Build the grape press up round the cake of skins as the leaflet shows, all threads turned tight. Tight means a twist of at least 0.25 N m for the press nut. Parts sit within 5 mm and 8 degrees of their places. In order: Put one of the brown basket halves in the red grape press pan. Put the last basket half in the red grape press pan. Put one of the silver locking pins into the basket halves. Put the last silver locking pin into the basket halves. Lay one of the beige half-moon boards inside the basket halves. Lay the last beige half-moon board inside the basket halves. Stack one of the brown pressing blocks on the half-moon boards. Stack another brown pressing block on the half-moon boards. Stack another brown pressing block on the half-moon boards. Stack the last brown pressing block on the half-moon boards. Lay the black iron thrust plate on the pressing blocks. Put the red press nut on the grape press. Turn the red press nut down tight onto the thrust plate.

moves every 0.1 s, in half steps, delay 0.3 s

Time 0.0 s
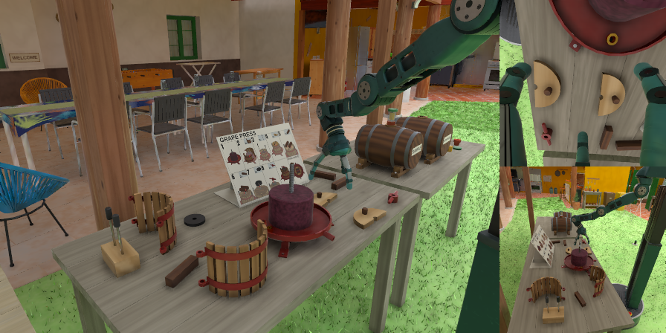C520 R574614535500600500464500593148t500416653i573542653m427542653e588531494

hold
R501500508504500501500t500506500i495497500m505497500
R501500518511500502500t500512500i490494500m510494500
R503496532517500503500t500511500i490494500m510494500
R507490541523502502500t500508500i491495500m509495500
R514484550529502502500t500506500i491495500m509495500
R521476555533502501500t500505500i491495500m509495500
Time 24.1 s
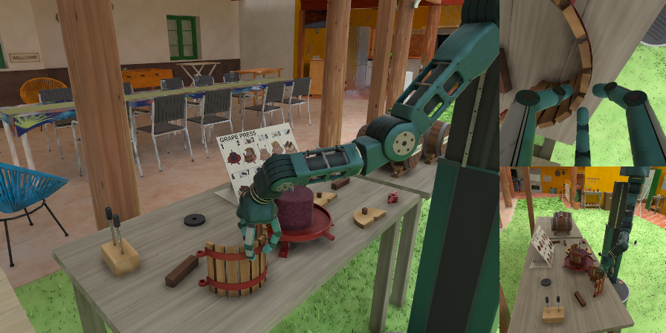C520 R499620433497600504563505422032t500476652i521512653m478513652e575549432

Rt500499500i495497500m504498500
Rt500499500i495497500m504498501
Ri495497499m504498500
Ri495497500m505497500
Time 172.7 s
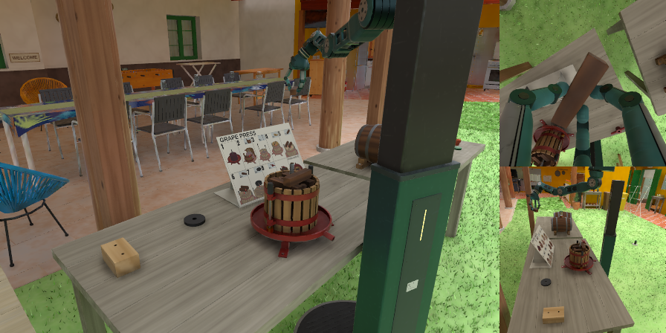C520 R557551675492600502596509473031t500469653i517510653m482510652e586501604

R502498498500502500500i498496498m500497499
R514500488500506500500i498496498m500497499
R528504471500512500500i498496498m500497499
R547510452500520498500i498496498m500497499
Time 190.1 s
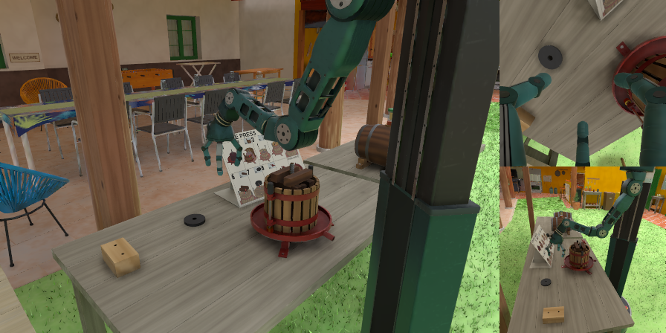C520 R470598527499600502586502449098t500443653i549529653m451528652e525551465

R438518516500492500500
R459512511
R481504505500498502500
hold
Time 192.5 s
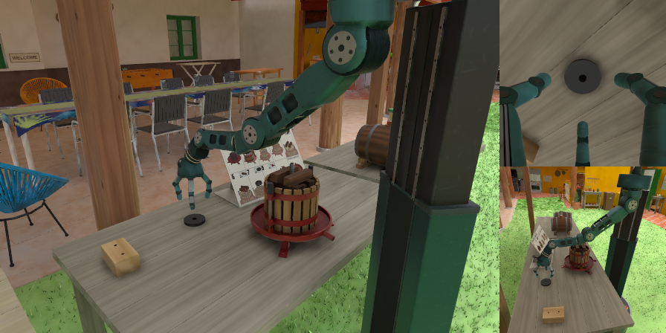C520 R444632532500600500591500459098t500443653i549529653m451528652e505557479

R500526500e503546495
R500512500
R500502500
hold
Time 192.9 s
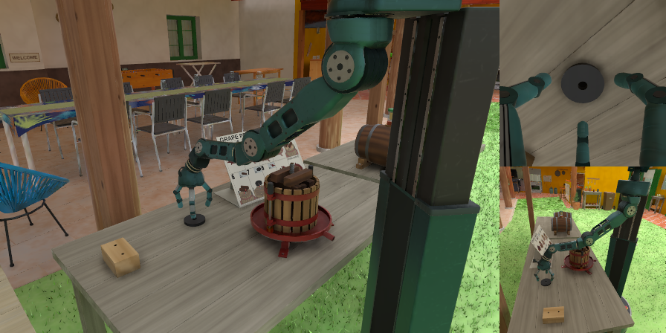C520 R444640532500600500591500459098t500443653i549529653m451528652e505566479

hold
hold
R500518498500498500500
R500536498
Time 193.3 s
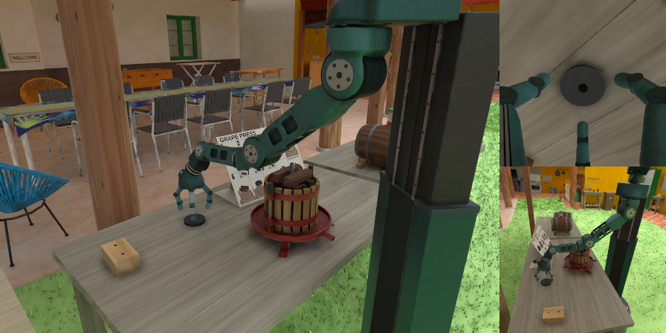C520 R444642532500600500591500459098t500443653i549529653m451528652e505569478

R500544498
R500538500t500503500i498499500m503498500
R500524500t500505500i496498500m505497500
R502510500
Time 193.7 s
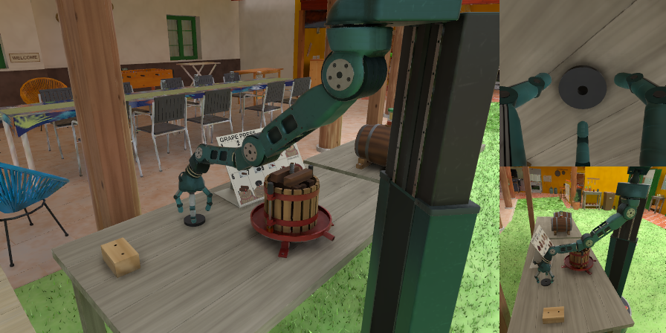C520 R444645532500600500592500460098t500443653i549529653m451528652e504568479

Rt500504500i496498500m505497500
R502502500t500504500i496497500m504497500
R500502500t500504500m504497500
R500502500500500500500t500505500i496497500m504498500
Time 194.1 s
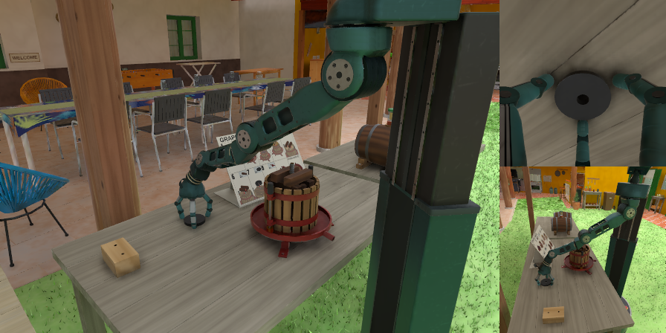C520 R444650532500600500592500460090t500447653i547527652m455526652e500560483

Rt500505500i496497500m504498500
Rt500505500i496497500m500500501
Rt500500499i496498500
Ri496498500
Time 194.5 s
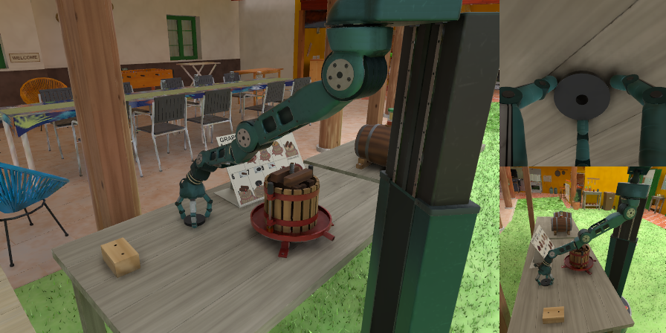C520 R445650532500600500592500460081t500452653i544525652m459524652e500560484

Ri496498500
Rt500500501i496498500
Rt500506500i492496499m508495499
Rt500519496i477487493m524486493
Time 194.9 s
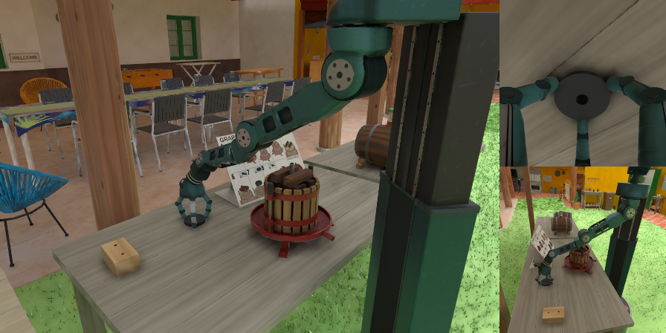C520 R445650532500600500592500460076t500453652i539522653m459524653e500560484

Rt500530491i464479484m538478484
Rt500532489i461477481m540477481
hold
hold
R498486500
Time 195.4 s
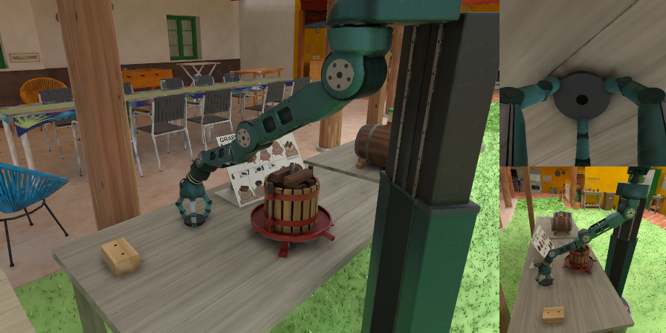C520 R445651532500600500592500460071t500456652i537521652m461522652e500560484

R498468500
R498436500502496502500
R496410501500492502500
R496394499500482500500
R492386499500472500500
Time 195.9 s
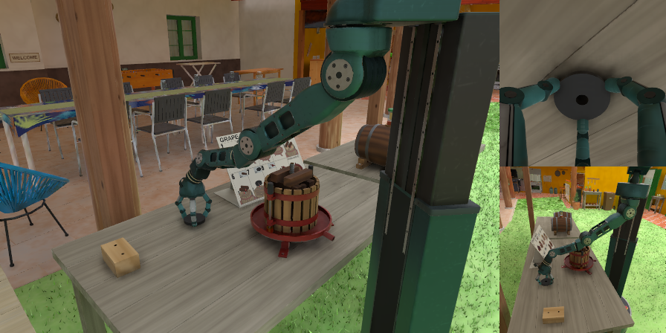C520 R445650532501600500592499460071t500456652i537521652m461522652e503566480

R490388500500466500500
R490392500500462500500
R489394498500460500500
R489394498500460500500
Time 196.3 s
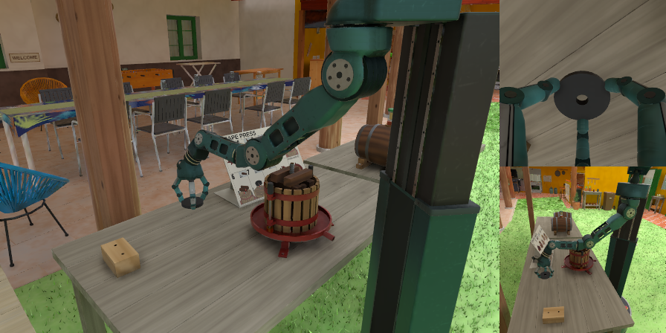C520 R444629531500600500596500471071t500456652i537521652m461522652e506571478

R488394498500462500500
R488394498498462500500
R488394498498462500500
R489398498500462500500
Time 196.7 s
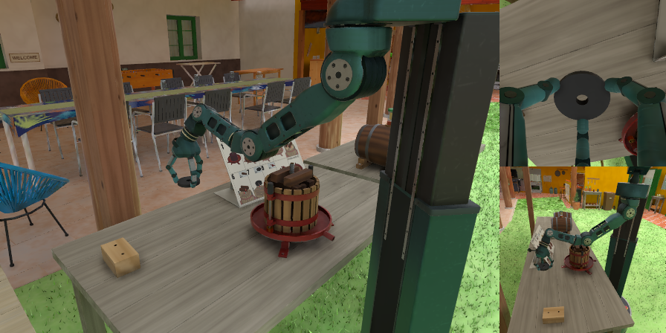C520 R442609531500600501600500497071t500456652i537521652m461522652e503564482

R491406497500464500500
R493416497500468500500
R496436499498476500500
R498456498498484500500
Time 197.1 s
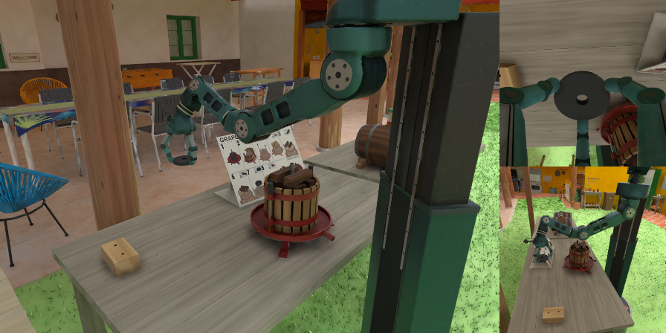C520 R440589531500600501597500524071t500456652i537521652m461522652e499552488

R498476498
R500488498500498500500
hold
Rm540478482
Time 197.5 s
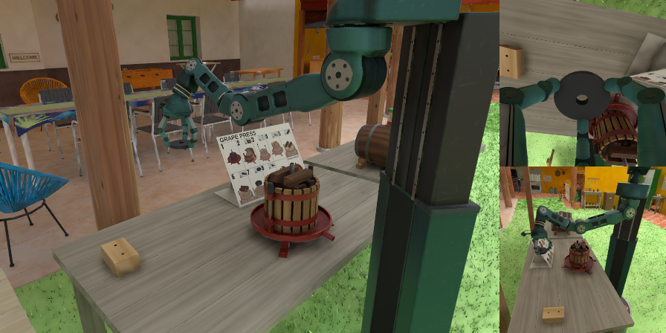C520 R438576530500600500591500541071t500456652i537521652m461522652e496541492

hold
Rm540478482
Rm540478482
Rm540479482
Rm540479482
Rm540479482
Rm540479482
Rm540479482
Rm540479482 B498500501
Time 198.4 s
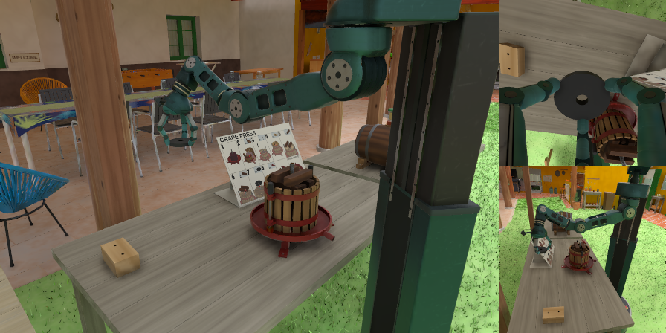C520 R438575530500600500591500542071t500456652i537521652m461522652e496541492

Rm540479482 B493500503
Rm540479482 B484500507
Rm540479482 B475500511
Rm540479482 B466500515
Rm540479482 B457499518
Rm540479482 B449499522
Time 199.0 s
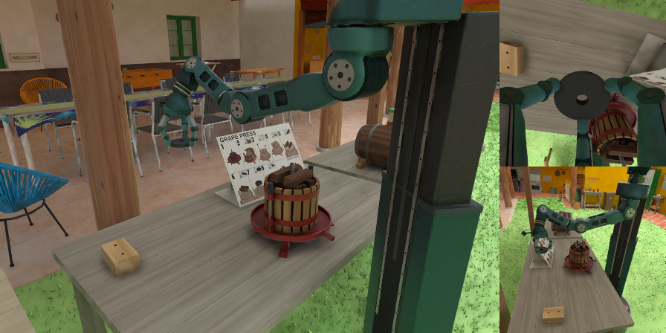C520 R439575529500600500590500543071t500456652i537521652m461522652e498541491

Rm540479482 B443499524
R504496499m540479482 B437499526
Rm540479482 B433498529
Rm540479482 B429498531
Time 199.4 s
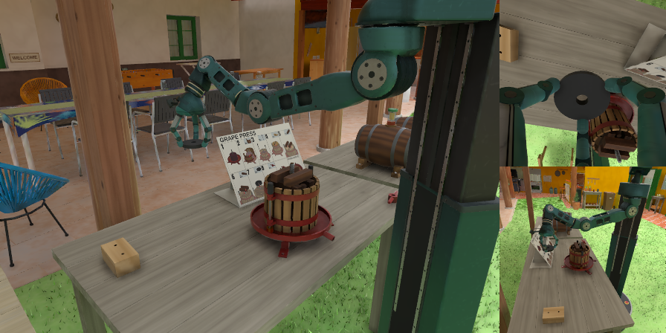C520 R452575524500600500588500547071t500456652i537521652m461522652e512541490

R502496498m540479482 B426498531
Rm540479482 B425498530
Ri461478481m540479482 B425498531
Ri461478481m540479483 B426498531
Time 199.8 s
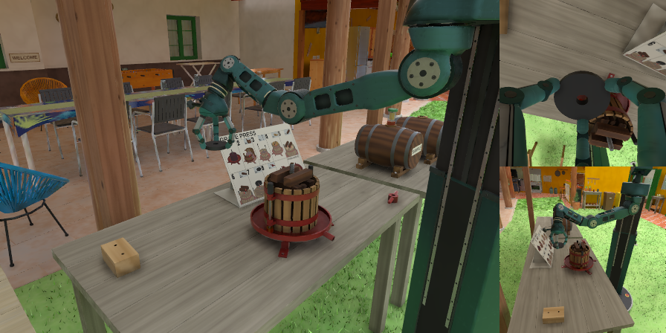C520 R469575519500600500585500553071t500456652i537521652m461522652e534541488

Ri461478481m540479482 B428498530
Ri461478481m540479482 B433498529
Ri461478481m540479482 B437498526
Ri461478481m540479483 B443498523
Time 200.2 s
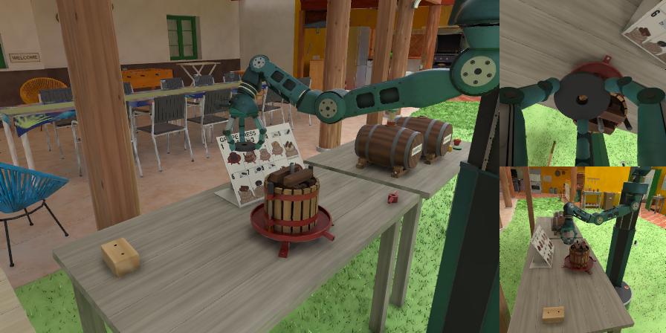C520 R492575514500600500580500560071t500456652i537521652m461522652e559541489

R498498500i461478481m540479483 B449499520
Ri461478481m540479483 B457499517
Ri461478481m540480482 B465499514
R498498498i461478481m540480483 B474499511
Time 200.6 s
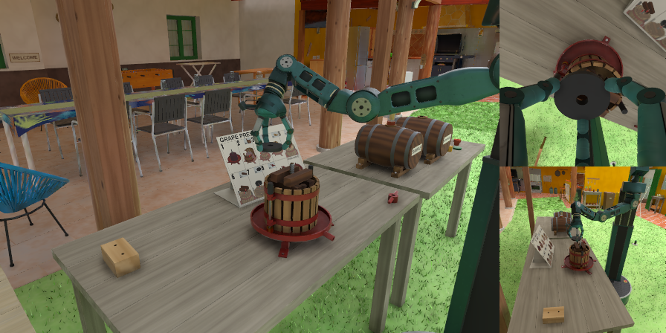C520 R515574510500600500574500567071t500456652i537521652m461522652e581541491

Ri461478481m540480483 B483500506
Ri461478481m540480483 B492500502
Ri461478481m540480483
Ri461478481m540480483
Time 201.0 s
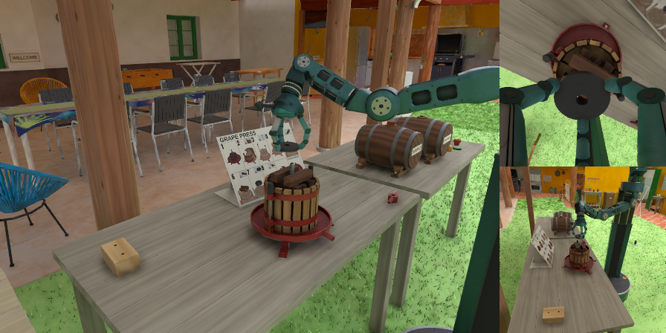C520 R527574510500600500571500570071t500456652i537521652m461522652e593541493

Ri461478481m540480483
Ri461478481m540480483
Ri461478481m540480483
Ri461478481m540480483
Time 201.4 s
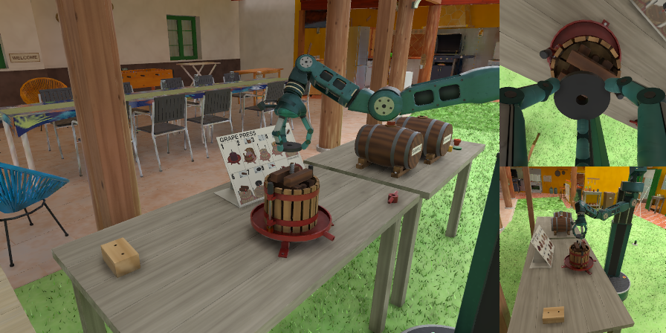C520 R528575510500600500571500571071t500456652i537521652m461522652e595541494

Ri461479481m541480483
Rm541480483
Rm541480483
Rm541480483
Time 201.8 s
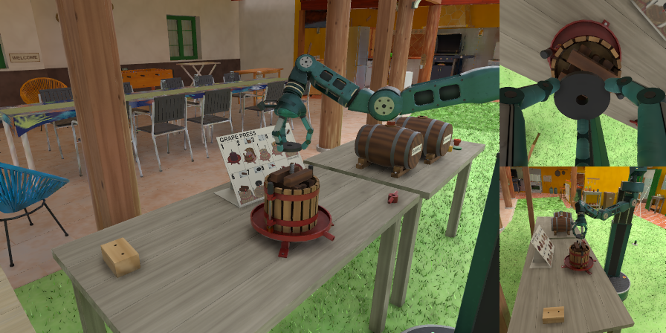C520 R528574510500600500571500571071t500456652i537521652m461522652e595541494

R504500501i461479481m541480483
R511510502i461479481m541480483
R515522506i461479481m541480483
R517534505i461479481m541480483
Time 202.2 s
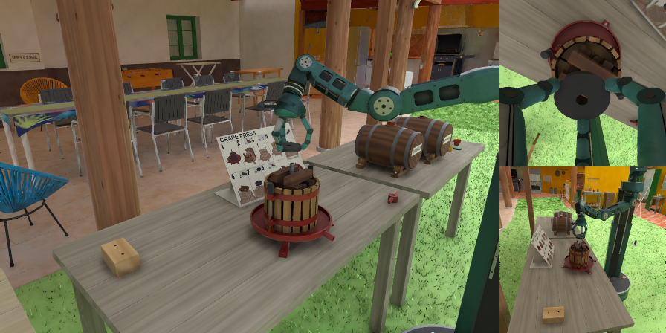C520 R528575510500600500571500571071t500456652i537521652m461522652e595541494

R513538506i461479481m541480483
R509532503i461479481m541480483
R504518501500502500500i461479481m541480483
Ri461479481m541480483
